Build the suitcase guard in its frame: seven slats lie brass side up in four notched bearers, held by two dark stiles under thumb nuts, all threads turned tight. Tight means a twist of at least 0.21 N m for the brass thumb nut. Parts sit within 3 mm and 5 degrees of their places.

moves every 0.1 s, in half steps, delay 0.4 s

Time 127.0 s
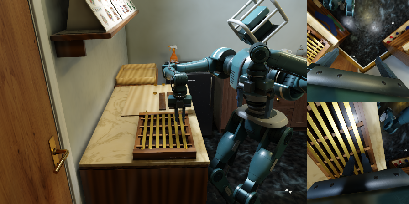C523 R524648533500600500599500487023e516605607 L584604461500600500553500415110e653574445

hold
hold
hold
hold
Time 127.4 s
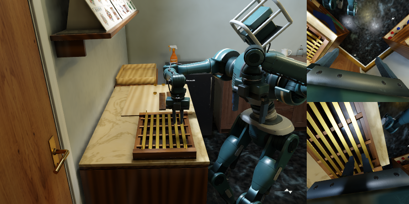C523 R521648529500600500598500482023e518605602 L578604453500600500549500413110e646574434

hold
hold
R500500529500498500534
R499500560
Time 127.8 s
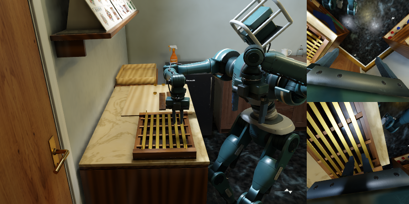C523 R521648528500600500598500481023e518605602 L578604453500600500548500413110e646574434

R498500585500496500500
R498500597500496500500
R498500604500496500500
R499498605500496500500
R498498604502494499500
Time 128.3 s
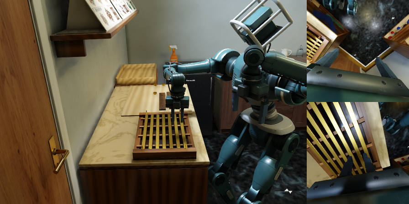C523 R521648532500600500598500482032e518605608 L578604452500600500549500413110e646574433

R498500604502494499500
R498500604502494499500
R498500604500496500500
R497500605500496500500
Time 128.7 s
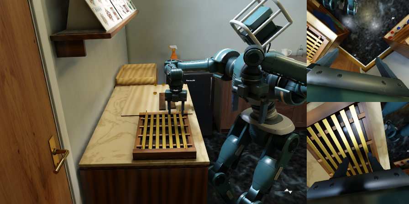C523 R521648556499600499599501485057e521605630 L578604453500600500548500413110e646574433

R498498606500496500500
R499500605502494499500
R498500604
R497500605502496499500
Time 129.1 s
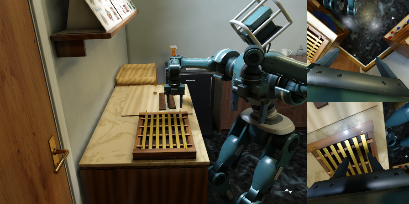C523 R521648578499600499599501489057e531604652 L578604453500600500548500413110e646574433

R497500605500496500500
R497498605500494500500e591480548
R499498605
R498500604500496500500
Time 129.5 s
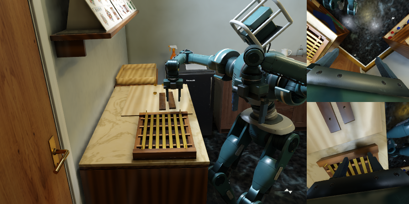C523 R521648601500600499600500493057e549599670 L578604453500600500548500413110e646574433

R499502605503494501500
R499500605503494501500
R498498604500496500500e561494510
R497500602500496500500
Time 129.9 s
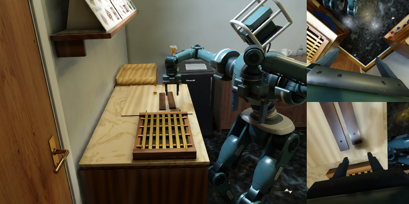C523 R520647623500600499600500496057e569594681 L578604453500600500548500413110e646574433

R498504597502496499500
R499516565503496501500
R500526529
R499522510
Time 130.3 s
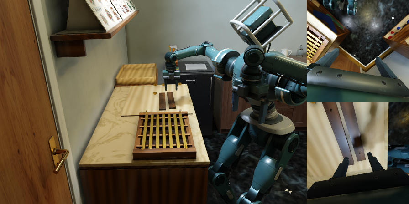C523 R520647646500600499600500500057e585591684 L578604453500600500548500413110e646574433

R499510503
hold
hold
R501522502500500500495
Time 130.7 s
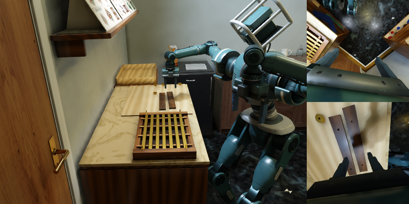C523 R520651660499600499600501502057e591590685 L578604453500600500548500413110e646574433

R501542502
R501552502
R501552502500502500500e490508499
R503554501e487510499
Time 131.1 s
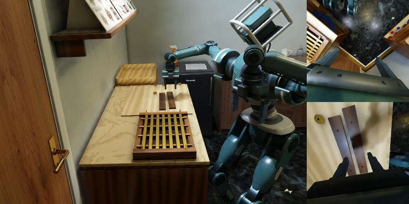C523 R520652660499600499600501502057e591590685 L578604453500600500548500413110e646574433

R503552501e487506499
R501548502e484504498
R500540500e484504498
R500524500
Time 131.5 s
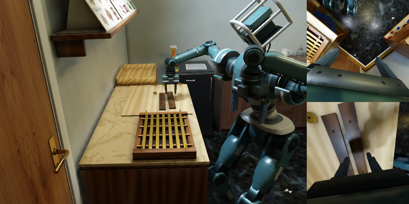C523 R520662661500600499600500502052e589591685 L578604453500600500549500413110e646574433

hold
hold
R500498500499500498460
R500498500499500498460
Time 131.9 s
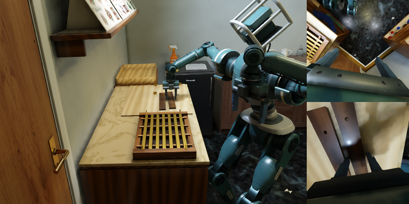C523 R520672661500600499600500501052e586592684 L578604453500600500548500413110e646574434

R500500500500500500460
R500500500500500500460
R500500500500500500490
R500500500500500500490
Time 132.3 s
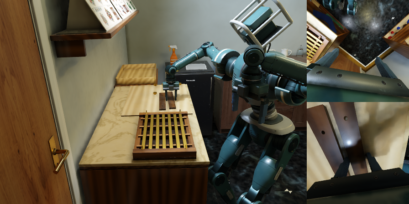C523 R520673661500600499600500501052e586592684 L578604453500600500548500413110e646574433

R500500500500500500490
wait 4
R500470500
R499436498
R500410493501498502500
R499404484500496500500e516500502
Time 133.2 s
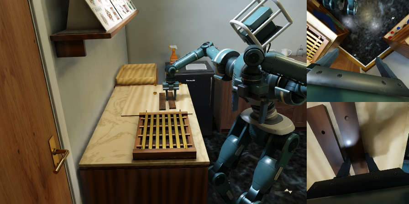C523 R520673661500600499600500501043e586592684 L578604453500600500549500413110e646574433

R496420453500488500500e490506499
R491448420500478500500e462506496
R490476397500472500500e443510494
R489492391499470498500
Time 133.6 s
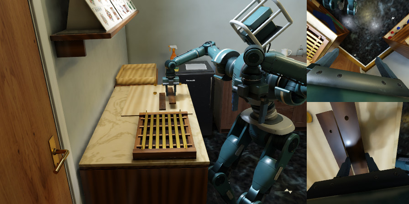C523 R520664660500600499600500502043e589590685 L578604453500600500548500413110e646574434

R487498389497470499500
R487500389498472501500
R489500388500472500500
R490500389500470500500
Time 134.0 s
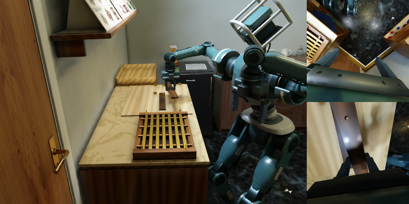C523 R519650648500600500599501513043e583592684 L578604453500600500549500413110e646574433

R490500389498470501500
R489500391498470501500
R489500391499472498500
R487498389499472498500e412516424
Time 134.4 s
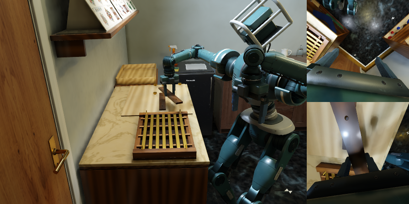C523 R516649622500600500593500537043e564595679 L578604453500600500548500413110e646574434

R489498388498470501500
R489498391499470503500
R491500391500470500500
R489500391500472500500
